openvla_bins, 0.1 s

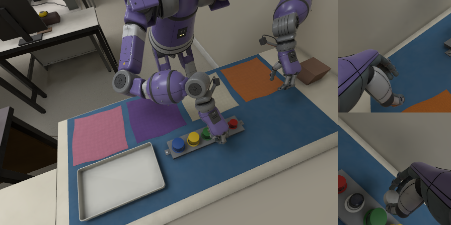R 177 82 612, 9 54 84, 54 68 -50, 28, tips 15 25 124, 25 68 125, 6 68 125, -10 42 56. L 469 -130 690, 9 55 83, -34 -77 54, 43, tips 15 -18 124, 23 -76 126, 7 -76 125, -10 -40 66. Base. Camera 674, -9 -53 -84

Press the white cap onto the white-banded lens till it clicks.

136 120 133 128 128 128 35 128 128 128 128 128 128 128 128 128 128 128 128 128 128 128 128 128 128 115 128 128 128 128 128 128 128 128 128 128 128 128 128 128 128
